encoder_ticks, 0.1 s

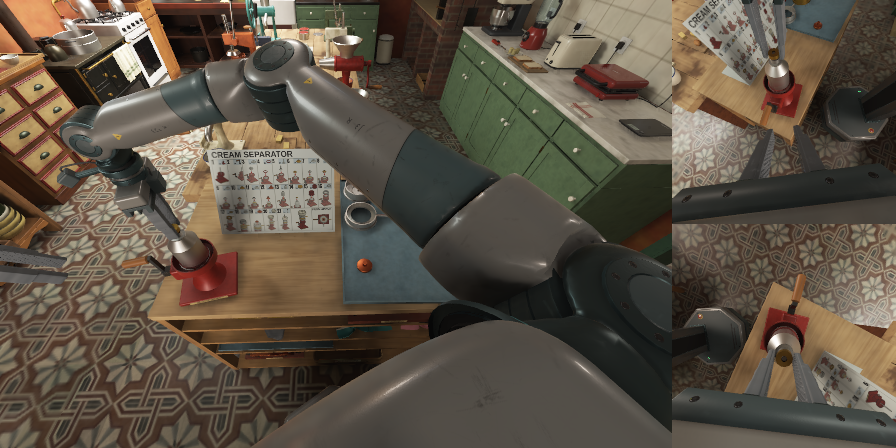R joints 97 -3 -108 65 -76 77 167, 668 99 1107, 0 0 -100, 98 -21 0, 33. L joints 101 56 -113 88 -55 61 114, 649 316 1131, 4 -50 -86, -100 -8 0, 36. Torso joints 882. Base. Head -32 50. Camera 122 -37 1602, 54 -34 -77, -53 -85 0
3150,2018,822,2791,1181,2919,3950,33,3197,2686,761,3049,1420,2743,3347,36,882,0,0,2048,1687,2622

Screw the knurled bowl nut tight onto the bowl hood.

3150,2018,822,2792,1181,2920,3950,40,3197,2686,761,3049,1419,2743,3347,36,882,0,0,2048,1688,2622
